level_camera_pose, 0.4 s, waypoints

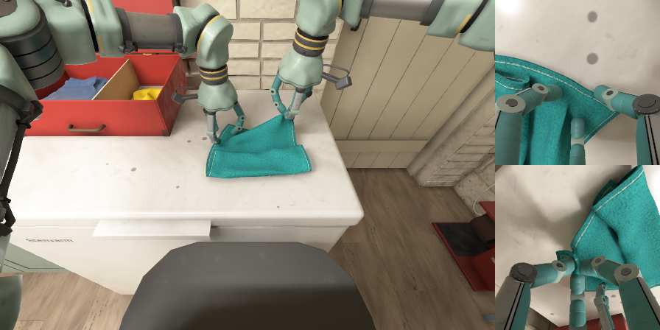R 97 301 446, -11 99 11, -86 -4 -50, 5, tips 0 -12 144, 9 5 142, -8 5 143. L -69 372 450, 2 100 -1, -67 2 74, 45, tips 0 31 147, 26 -15 146, -27 -15 146. Base. Head 0 48. Camera 400, 0 75 66, 100 0 0
R524575362489599511414496450005t500500500i500500500m500500500 L483593362502600499433502574045t500500500i500500500m500500500 B500500500 E500500

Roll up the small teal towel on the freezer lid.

R524575362489599511414496450012t500520488i477487482m524486481 L484594364503600499434502575046t500500499m500500501
